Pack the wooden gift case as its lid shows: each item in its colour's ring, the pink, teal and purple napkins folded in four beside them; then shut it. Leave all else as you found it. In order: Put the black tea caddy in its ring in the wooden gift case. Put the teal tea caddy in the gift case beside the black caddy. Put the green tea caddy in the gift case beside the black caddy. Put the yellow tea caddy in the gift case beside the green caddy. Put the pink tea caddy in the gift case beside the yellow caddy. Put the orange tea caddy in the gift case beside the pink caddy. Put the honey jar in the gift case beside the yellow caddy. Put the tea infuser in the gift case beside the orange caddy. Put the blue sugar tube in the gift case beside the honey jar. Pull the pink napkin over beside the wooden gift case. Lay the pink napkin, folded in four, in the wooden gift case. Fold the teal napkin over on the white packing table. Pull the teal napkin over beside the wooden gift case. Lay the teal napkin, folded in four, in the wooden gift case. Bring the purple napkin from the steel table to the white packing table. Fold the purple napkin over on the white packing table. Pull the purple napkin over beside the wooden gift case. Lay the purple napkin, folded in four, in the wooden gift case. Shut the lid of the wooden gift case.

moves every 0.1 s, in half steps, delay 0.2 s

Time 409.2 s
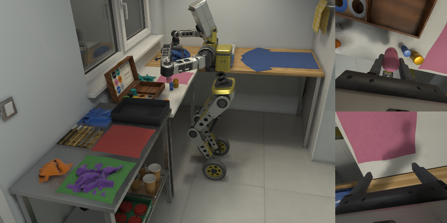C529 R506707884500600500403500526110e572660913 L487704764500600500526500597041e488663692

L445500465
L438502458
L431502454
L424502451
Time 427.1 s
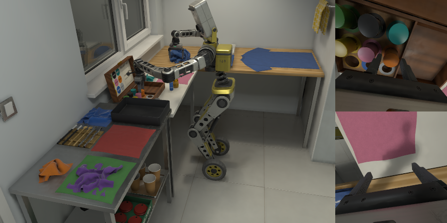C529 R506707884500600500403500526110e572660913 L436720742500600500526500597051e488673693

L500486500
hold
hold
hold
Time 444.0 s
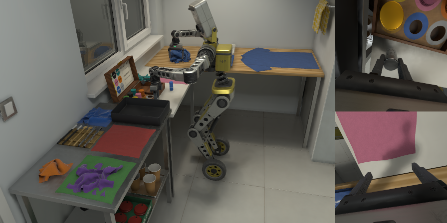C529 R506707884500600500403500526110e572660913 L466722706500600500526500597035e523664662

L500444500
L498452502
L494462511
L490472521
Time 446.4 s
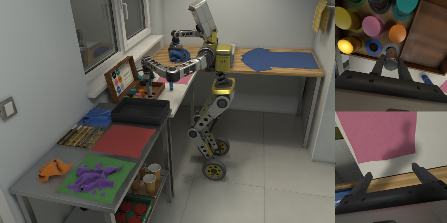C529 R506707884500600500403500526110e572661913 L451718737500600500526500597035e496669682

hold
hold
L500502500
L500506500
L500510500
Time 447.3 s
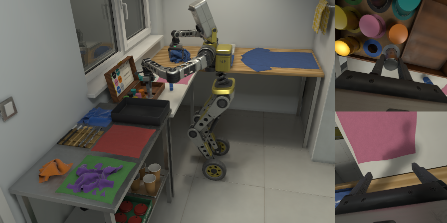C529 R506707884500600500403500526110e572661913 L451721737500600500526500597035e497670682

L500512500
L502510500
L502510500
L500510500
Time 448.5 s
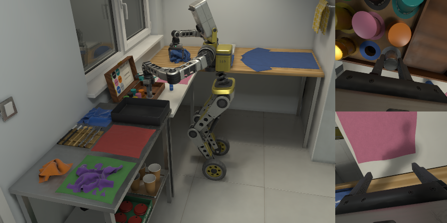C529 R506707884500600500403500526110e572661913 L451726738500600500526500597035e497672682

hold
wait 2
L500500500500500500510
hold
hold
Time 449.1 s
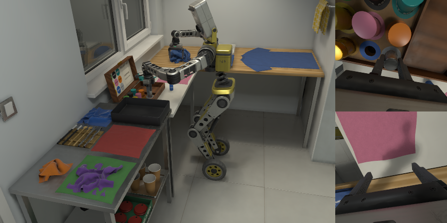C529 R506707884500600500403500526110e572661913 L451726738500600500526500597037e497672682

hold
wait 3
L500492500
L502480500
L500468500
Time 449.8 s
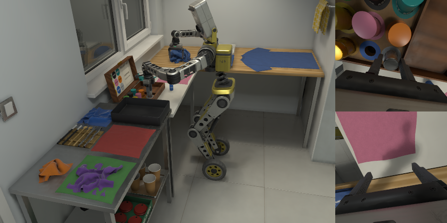C529 R506707884500600500403500526110e572661913 L451726738500600500526500597045e497672682

L500460500
L500462500
L500472500500500498500
L500486500
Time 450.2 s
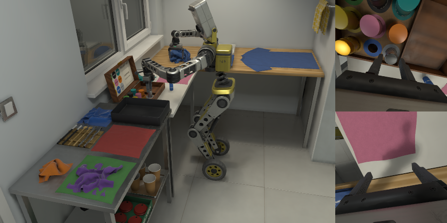C529 R506707884500600500403500526110e572661913 L451718737500600500526500597045e497670681

L500496500
hold
hold
L503500505
L508500510
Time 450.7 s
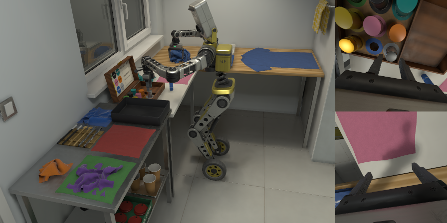C529 R506707884500600500403500526110e572661913 L451716737500600500526500597045e496669682

L518502519
L526502525
L532500534
L538500541
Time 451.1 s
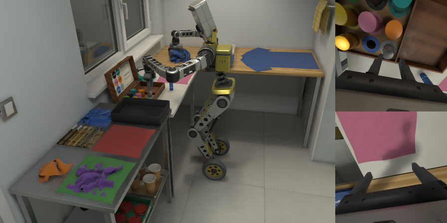C529 R506707884500600500403500526110e572661913 L455716741500600500526500597045e496670682

L543500546
L548500551
L551500554e482500522
L553502554e480498529
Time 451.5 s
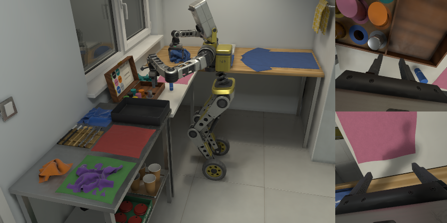C529 R506707884500600500403500526110e572661913 L464716752500600500526500597045e493671686

L553502556
L553502556
L551500554
L548500551
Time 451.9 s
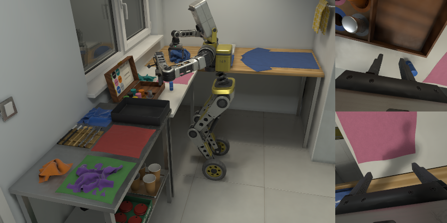C529 R506707884500600500403500526110e572660913 L476717764500600500526500597045e488671694

L545502548
L542502544502500500500
L535502537
L529502531
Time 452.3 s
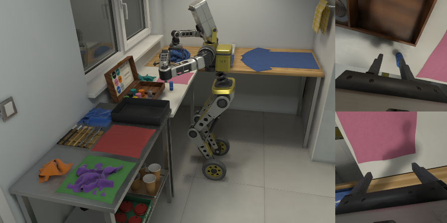C529 R506707884500600500403500526110e572660913 L486717775500600500526500597045e483673704

L521502522500500500500
L513504514
L506510507
L503516503
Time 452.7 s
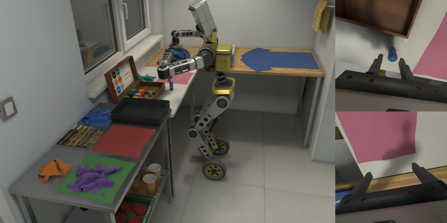C529 R506707884500600500403500526110e572660913 L491717780500600500526500597045e481674709

L500524502
L500530502
L500532500
L500532500
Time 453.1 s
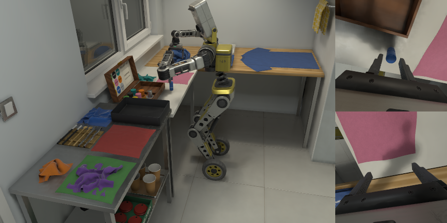C529 R506707884500600500403500526110e572660913 L491723781500600500526500597045e482677710

L500526500
L500518500
hold
hold
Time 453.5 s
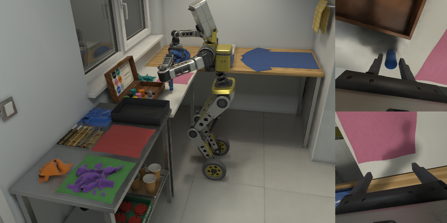C529 R506707884500600500403500526110e572660913 L491728781500600500526500597045e482679709

L500500500500500500475
hold
hold
hold
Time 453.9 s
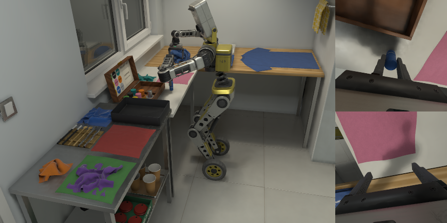C529 R506707884500600500403500526110e572660913 L491728781500600500526500597029e482680709

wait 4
L500488500
L500476500e496484499
L500460500e494474499
L500446500
L500436500
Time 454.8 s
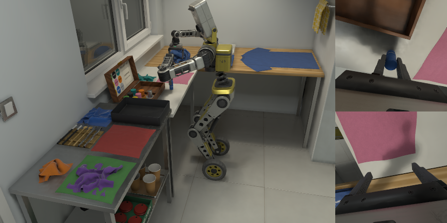C529 R506708884500600500403500526110e572661913 L491725781500600500526500597029e482676709

L500436500
L500444500e495456503
L498452498e497448497
L492462492
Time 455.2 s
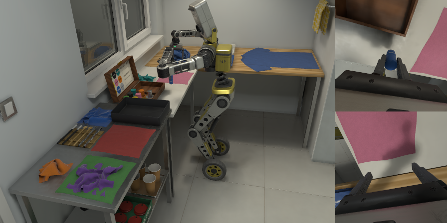C529 R506707884500600500403500526110e572661913 L492711780500600500526500597029e480668710

L486472483
L480484474
L474490467
L466498456
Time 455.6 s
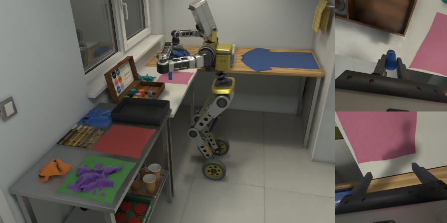C529 R506708884500600500403500526110e572660913 L489704778500600500526500597029e481663707

L460500447
L452500439
L446502432
L443502424
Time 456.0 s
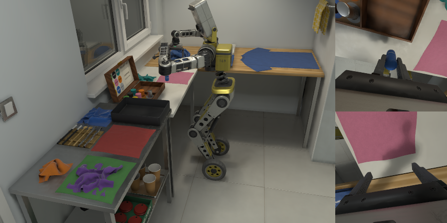C529 R506707884500600500403500526110e572660913 L481703767500600500526500597029e486664695

L440502421
L437502419
L438502421
L440502423
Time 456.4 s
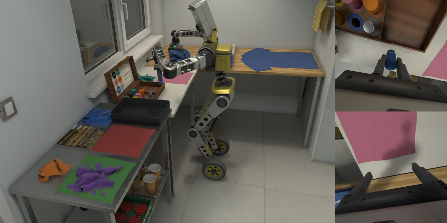C529 R506707884500600500403500526110e572660913 L468703750501600500526500597029e495664683

L443502426
L449502433
L455504442
L463504453
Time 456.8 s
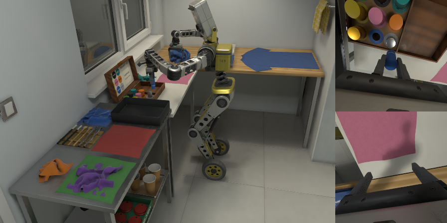C529 R506707884500600500403500526110e572660913 L456704733501600500526499597029e500665678

L472504463
L483506477
L491508488
L497516495
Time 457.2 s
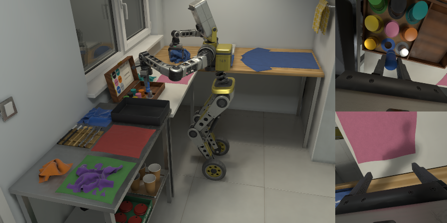C529 R506707884500600500403500526110e572660913 L448705724500600500526500597029e501665677

L497526497
L498534498
L500538498
L500536498
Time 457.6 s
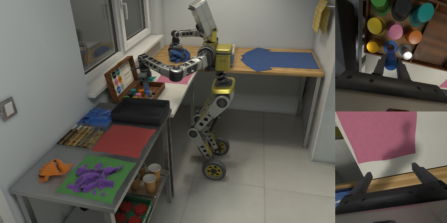C529 R506707884500600500403500526110e572660913 L447709722500600500526500597029e501667676

L500532498
L498524500
L500518500
hold
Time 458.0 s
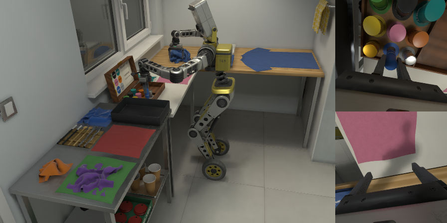C529 R506707884500600500403500526110e572660913 L447717722500600500526500597029e502669676

L500502500
hold
hold
hold
L500504500
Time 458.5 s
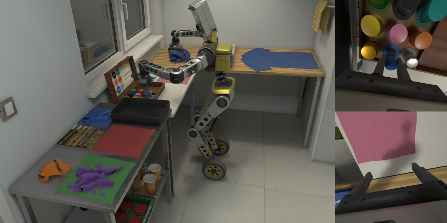C529 R506707884500600500403500526110e572660913 L447719722500600500526500597029e502669676

L498508502
L498510502
L500512500
L500512500
L500510500
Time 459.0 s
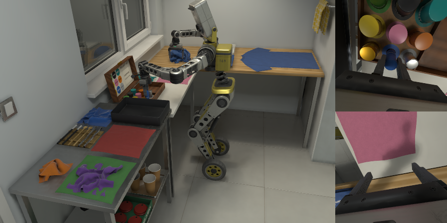C529 R506707884500600500403500526110e572660913 L447721722500600500526500597029e502670676

L500510500
L500510498
L500510498
L500510500
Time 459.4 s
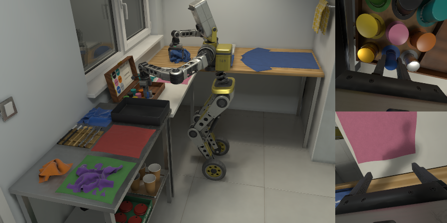C529 R506707884500600500403500526110e572660913 L447723722500600500526500597029e502670676

L500510500
L500510500
L500510500
L500510500
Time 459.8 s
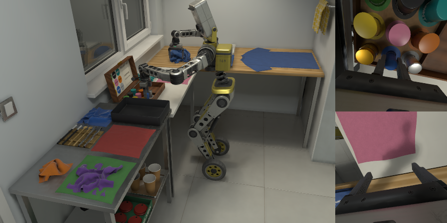C529 R506707884500600500403500526110e572660913 L447725722500600500526500597029e502671676

L500510500
L500514500
L500500500
hold
